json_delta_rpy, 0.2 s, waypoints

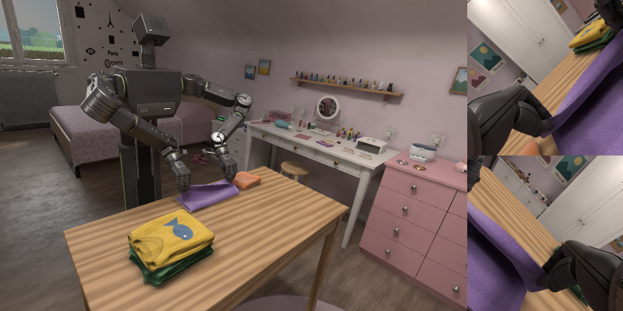R 493 -61 874, 22 -4 -97, 97 4 22, 0, tips 10 30 105, 14 42 105, 3 42 108, -11 39 102, -24 40 92. L 507 149 862, 30 -6 -95, -93 18 -31, 2, tips 11 -29 105, 14 -44 106, 4 -44 106, -11 -39 102, -23 -40 92. Base. Camera 1243 -529 1387, -67 64 -37, 66 74 8

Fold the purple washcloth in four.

{"right": {"position": {"x": -19.3, "y": -0.7, "z": -19.5}, "rotation": {"roll": -1.1, "pitch": 2.0, "yaw": -0.4}, "grip": 0.01, "thumb": {"thumb_x": 5.1, "thumb_y": 20.5, "thumb_z": -8.2}, "index": {"index_x": 2.6, "index_y": -11.2, "index_z": -4.5}, "middle": {"middle_x": 1.2, "middle_y": -8.6, "middle_z": -5.3}, "ring": {"ring_x": 0.0, "ring_y": 0.4, "ring_z": -0.1}, "little": {"little_x": 0.2, "little_y": 0.7, "little_z": 0.0}}, "left": {"position": {"x": -15.3, "y": 0.2, "z": -15.6}, "rotation": {"roll": -0.5, "pitch": -2.0, "yaw": 0.5}, "grip": 0.00, "thumb": {"thumb_x": 2.9, "thumb_y": -19.9, "thumb_z": -7.7}, "index": {"index_x": 2.6, "index_y": 13.4, "index_z": -5.1}, "middle": {"middle_x": 0.4, "middle_y": 5.9, "middle_z": -3.5}, "ring": {"ring_x": 0.1, "ring_y": -0.3, "ring_z": -0.2}, "little": {"little_x": 0.3, "little_y": -0.7, "little_z": -0.1}}, "base": {"forward": -0.3, "left": 0.6, "turn_left": 0.0}}
